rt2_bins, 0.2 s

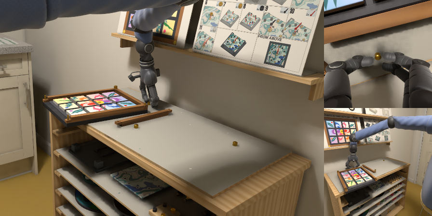R 941 -106 14, 24 -2 -97, 60 79 13, 20, tips 0 -22 158, 15 20 160, -15 20 160. Base. Camera -245 -902 493, 80 50 -33, 55 -83 7

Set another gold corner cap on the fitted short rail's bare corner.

0 128 128 128 128 128 128 235 128 131 129 128 124 128 128 124 128 128 128 128
